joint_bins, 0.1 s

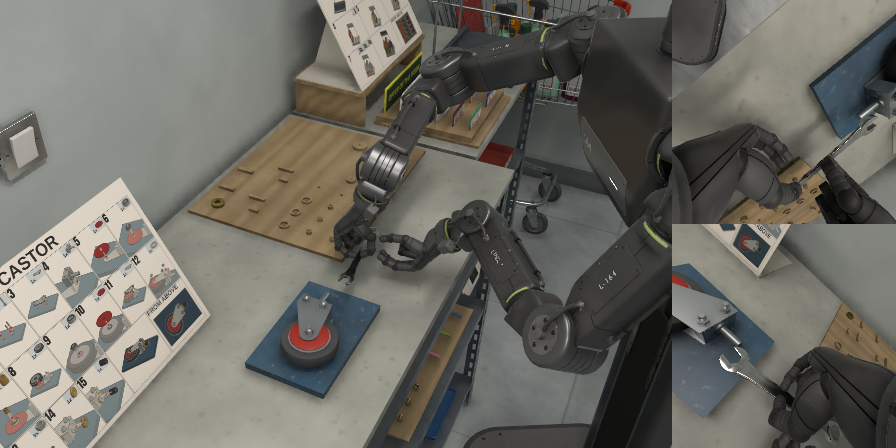R joints 57 38 -81 102 44 -81 94, 484 -122 68, -27 21 -94, 85 -42 -34, 2, tips 15 28 91, 16 47 92, 5 37 52, -9 36 47, -19 35 43. L joints 26 4 -80 93 -20 -67 -115, 434 -146 70, 91 -41 0, 0 0 100, 26, tips 12 -20 104, 20 -59 105, 5 -59 105, -8 -34 56, -18 -33 50. Torso joints 841. Base. Camera 580 904 938, -4 -79 -61, -100 5 0

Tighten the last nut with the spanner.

128 128 128 128 128 128 128 0 128 128 128 128 128 128 128 128 128 128 128 128 128 128 128 129 127 129 126 129 129 128 82 128 128 128 128 128 128 128 128 128 128 128 128 128 128 128 128 128 128 128
